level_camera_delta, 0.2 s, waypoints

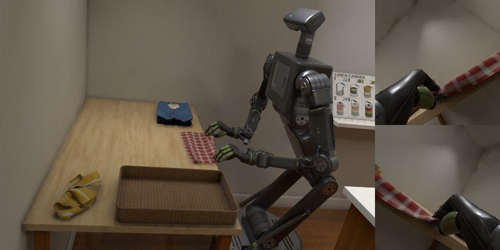R 204 706 1634, -85 51 -10, -51 -86 -7, 0, tips 15 35 125, 20 50 125, 2 50 125, -13 47 122, -28 49 109. L 233 707 1381, -86 50 -11, 49 87 6, 1, tips 14 -38 125, 19 -54 126, 4 -53 126, -13 -49 123, -28 -48 109. Base. Camera 722, 5 38 93, 99 -13 0

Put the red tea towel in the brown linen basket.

R499496500500500498500t505535484i499481491m503491495r500500500l500500500 L499498500500500500499t506466484i500521491m501510494r500501499 B500500500
